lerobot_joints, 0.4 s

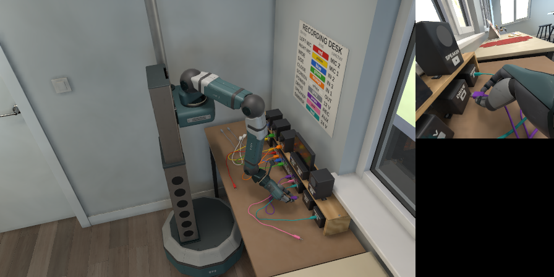R joints 52 89 99 -69 66, 418 -397 62, 79 -12 -60, -15 -99 0, 4, tips 17 34 124, 15 62 125, 7 45 63. Torso joints 802. Base. Camera -84 -1329 1219, 11 79 -60, 97 -21 -9
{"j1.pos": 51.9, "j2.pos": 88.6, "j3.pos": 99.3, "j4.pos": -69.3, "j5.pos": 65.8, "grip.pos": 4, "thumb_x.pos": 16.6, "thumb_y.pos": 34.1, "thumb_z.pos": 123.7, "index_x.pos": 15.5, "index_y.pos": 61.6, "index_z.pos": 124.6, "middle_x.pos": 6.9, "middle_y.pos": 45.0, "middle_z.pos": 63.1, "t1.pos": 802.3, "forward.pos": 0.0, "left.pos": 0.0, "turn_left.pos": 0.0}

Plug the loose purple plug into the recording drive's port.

{"j1.pos": 50.9, "j2.pos": 91.6, "j3.pos": 92.0, "j4.pos": -65.0, "j5.pos": 65.9, "grip.pos": 0, "thumb_x.pos": 17.1, "thumb_y.pos": 49.4, "thumb_z.pos": 118.6, "index_x.pos": 17.6, "index_y.pos": 47.1, "index_z.pos": 119.6, "middle_x.pos": 6.9, "middle_y.pos": 45.0, "middle_z.pos": 63.0, "t1.pos": 802.4, "forward.pos": 0.1, "left.pos": 0.0, "turn_left.pos": 0.0}
